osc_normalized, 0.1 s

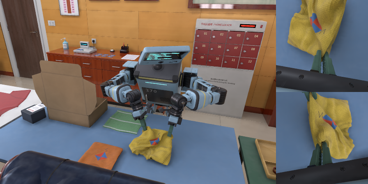R 627 43 853, 20 42 -89, 98 -1 21, 5. L 630 193 848, 23 -13 -96, -97 -3 -22, 7. Base. Camera 1581 301 1536, -87 -28 -41, -31 95 1

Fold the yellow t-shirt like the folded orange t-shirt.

[-0.045, 0.000, -0.056, -0.014, 0.067, 0.000, 1.00, -0.044, -0.001, -0.053, 0.005, 0.068, -0.001, 0.86, 0.000, 0.000, 0.000]
